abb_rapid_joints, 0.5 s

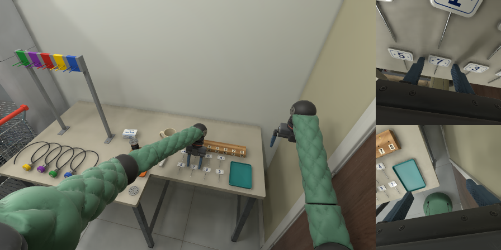R joints 34 9 -14 85 17 -116 15, 863 -206 263, 0 0 -100, 0 -100 0, 110. L joints 44 18 -53 51 59 -102 26, 806 216 18, -50 -2 -86, 4 -100 0, 56. Torso joints 945. Camera 148 27 932, 71 24 -66, 32 -95 0
T_ROB_R: MoveAbsJ [34.1,8.8,-14.4,85.4,16.8,-115.9,15.0], vmax, fine, tool0;
T_ROB_R: g_MoveTo 110.0;
T_ROB_L: MoveAbsJ [44.3,18.5,-53.2,50.6,58.6,-102.4,25.6], vmax, fine, tool0;
T_ROB_L: g_MoveTo 56.0;
Set_torso [945.0];

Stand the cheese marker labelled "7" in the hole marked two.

T_ROB_L: MoveAbsJ [44.3,18.3,-53.1,50.2,58.5,-102.2,25.7], vmax, fine, tool0;
T_ROB_L: g_MoveTo 16.0;
